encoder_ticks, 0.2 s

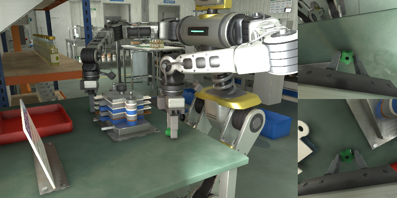R joints 92 38 -109 89 -88 72 -106, 487 -190 20, 1 0 -100, 39 92 0, 41. L joints 78 52 -95 122 77 -82 48, 355 181 19, 0 0 -100, 40 92 0, 40. Torso joints 382. Base. Camera 779 773 328, -48 -83 -27, -86 50 -1
3095,2476,804,3063,1041,2865,846,41,2941,2638,965,3431,2919,1118,2590,40,382,0,0,2048

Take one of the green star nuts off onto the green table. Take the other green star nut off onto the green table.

3095,2474,804,3061,1042,2866,847,58,2942,2638,965,3430,2921,1118,2587,58,382,0,0,2048
